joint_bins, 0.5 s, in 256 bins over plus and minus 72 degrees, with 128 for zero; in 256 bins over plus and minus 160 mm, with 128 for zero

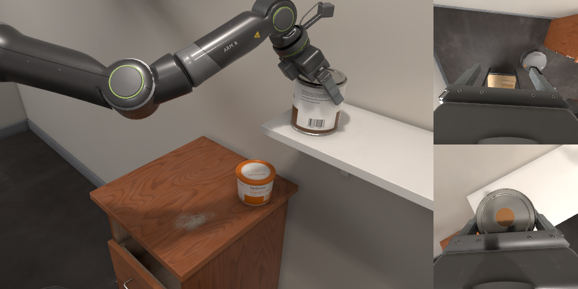R joints 47 61 53 44 -76 2, 649 -689 400, 56 -26 -79, -42 -91 0, 105. L joints -52 146 23 -17 104 138, 471 642 610, 0 0 -100, 0 -100 0, 110. Torso joints 935. Camera -31 -1058 723, 59 61 -53, 71 -70 -1

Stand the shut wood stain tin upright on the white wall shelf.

128 128 128 128 128 128 255 128 128 128 128 128 128 255 128
